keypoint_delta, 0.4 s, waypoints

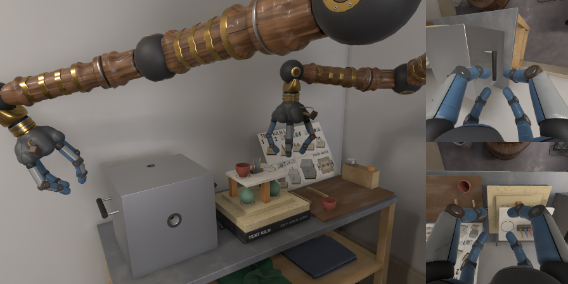R 269 319 1042, -1 100 1, -96 -2 29, 70, tips 0 -45 179, 45 0 179, 0 45 179, -45 0 179. L -424 301 781, 40 89 22, -20 32 -93, 47, tips 0 34 179, 34 0 178, 0 -34 178, -34 0 178. Base. Camera 600, -1 26 97, 100 5 0

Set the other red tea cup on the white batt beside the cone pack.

R623520512502499499502501499t500501500i500500500m500500500r500500500 L501500500499501497501498505i500500500m500500500r500500500 B500500500
